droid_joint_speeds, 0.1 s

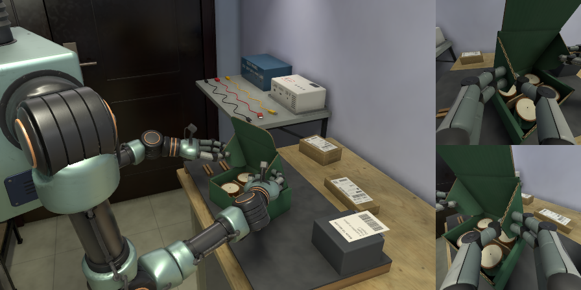R joints 0 -2 96 60 -37 26, 609 -99 208, 82 53 -20, 55 -84 0, 4, tips 0 -10 146, 12 13 147, -12 10 147. L joints 0 -4 96 60 -38 24, 607 90 208, 82 -54 -20, -55 -83 0, 4, tips 0 11 146, 12 -12 147, -12 -9 147. Torso joints 920. Base. Camera -39 -684 772, 55 69 -47, 77 -64 -3

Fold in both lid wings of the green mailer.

[-0.13, -0.01, -0.22, 0.81, 0.22, -0.87, 1.00, 0.000, 0.000, 0.000, 0.000, 0.000, 0.000, 0.000, -0.012, -0.003, -0.13, 0.03, -0.24, 0.87, 0.20, -0.87, 1.00, 0.000, 0.000, 0.000, 0.000, 0.000, 0.000, 0.000, 0.000, 0.000, 0.000, 0.000, 0.000, 0.00]
